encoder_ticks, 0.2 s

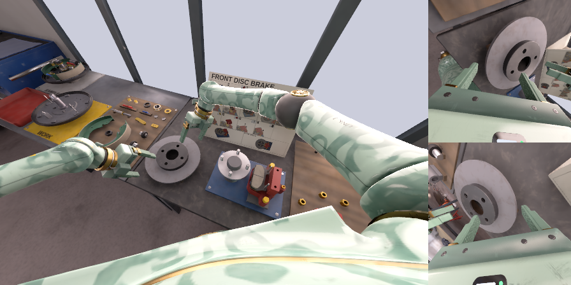R joints 78 11 -92 54 133 -80 33, 520 1 78, -22 46 -86, 36 -78 -51, 91. L joints 68 62 -90 114 90 -52 90, 426 197 80, 20 -46 -86, 37 -78 50, 91. Torso joints 377. Base. Head -12 54. Camera 124 -15 576, 57 -12 -81, -21 -98 0
2932,2169,998,2662,3565,1133,2420,91,2825,2753,1023,3348,3068,1461,3070,91,377,0,0,2048,1912,2663

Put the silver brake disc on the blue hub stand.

2933,2170,997,2665,3562,1136,2421,91,2821,2754,1022,3348,3061,1466,3071,91,377,0,0,2048,1913,2663
